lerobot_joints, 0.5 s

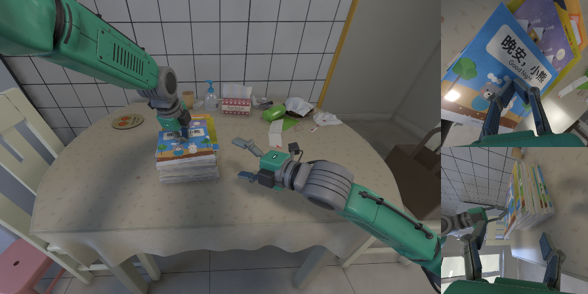R joints 20 43 147 138 -159 -50 121, 482 -149 71, 79 56 -25, -21 -14 -97, 92. L joints 128 -16 20 71 -4 -35 82, 635 -11 54, 28 -20 -94, 77 -54 35, 0. Torso joints 244. Base. Camera 126 -21 400, 77 -17 -61, -21 -98 0
{"right_j1.pos": 20.5, "right_j2.pos": 42.6, "right_j3.pos": 146.8, "right_j4.pos": 138.4, "right_j5.pos": -159.2, "right_j6.pos": -50.3, "right_j7.pos": 121.3, "right_grip.pos": 80, "left_j1.pos": 127.8, "left_j2.pos": -16.4, "left_j3.pos": 20.1, "left_j4.pos": 70.9, "left_j5.pos": -4.0, "left_j6.pos": -35.3, "left_j7.pos": 81.5, "left_grip.pos": 0, "t1.pos": 243.6, "forward.pos": 0.0, "left.pos": 0.0, "turn_left.pos": 0.0}

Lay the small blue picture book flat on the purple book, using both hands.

{"right_j1.pos": 20.4, "right_j2.pos": 42.6, "right_j3.pos": 146.8, "right_j4.pos": 138.2, "right_j5.pos": -159.1, "right_j6.pos": -50.2, "right_j7.pos": 121.2, "right_grip.pos": 80, "left_j1.pos": 118.4, "left_j2.pos": -17.3, "left_j3.pos": 18.3, "left_j4.pos": 52.8, "left_j5.pos": -5.2, "left_j6.pos": -44.7, "left_j7.pos": 80.1, "left_grip.pos": 0, "t1.pos": 243.7, "forward.pos": -0.2, "left.pos": 0.1, "turn_left.pos": 0.0}
